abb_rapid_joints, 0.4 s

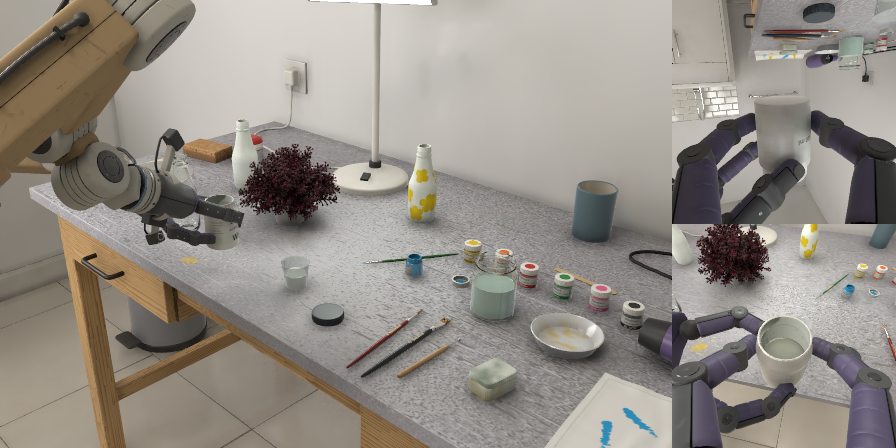R joints 128 6 -126 136 -73 -51 -57, 472 -139 170, 85 15 -50, 18 -98 0, 41, tips 0 -29 145, 0 28 146. L joints 63 14 -72 86 -21 -1 -32, 474 -134 139, 26 -94 -21, 97 26 0, 40, tips 0 28 146, 0 -29 146. Torso joints 376. Camera -81 -949 589, 63 65 -42, 71 -70 -1
T_ROB_R: MoveAbsJ [128.0,6.5,-125.6,136.1,-73.2,-50.6,-57.4], vmax, fine, tool0;
T_ROB_R: g_MoveTo 40.5;
T_ROB_R: Set_thumb [0.0,-28.6,145.3];
T_ROB_R: Set_index [0.0,28.5,145.8];
T_ROB_L: MoveAbsJ [62.7,14.0,-71.5,85.6,-21.0,-1.1,-31.6], vmax, fine, tool0;
T_ROB_L: g_MoveTo 40.1;
T_ROB_L: Set_thumb [0.0,27.8,145.5];
T_ROB_L: Set_index [0.0,-28.8,146.2];
Set_torso [375.8];

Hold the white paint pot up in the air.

T_ROB_R: MoveAbsJ [128.0,6.4,-125.7,136.0,-73.3,-50.6,-57.3], vmax, fine, tool0;
T_ROB_R: g_MoveTo 66.0;
T_ROB_R: Set_thumb [0.0,-44.4,145.4];
T_ROB_R: Set_index [0.0,43.3,146.2];
T_ROB_L: MoveAbsJ [62.7,14.0,-71.5,85.7,-21.0,-1.2,-31.6], vmax, fine, tool0;
T_ROB_L: g_MoveTo 25.0;
T_ROB_L: Set_thumb [0.0,1.1,135.6];
T_ROB_L: Set_index [0.0,9.2,129.3];
